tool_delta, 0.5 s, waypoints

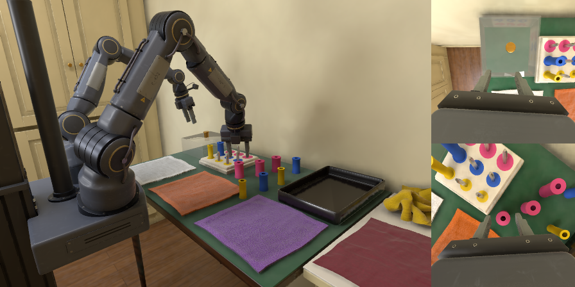R 68 317 974, 7 94 33, 98 0 -21, 54. L -139 235 1313, 22 97 14, 54 0 -84, 53. Base. Camera 412, -2 27 96, 100 7 0

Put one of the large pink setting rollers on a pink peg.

R485499550500500500500 L500501500 B500500500
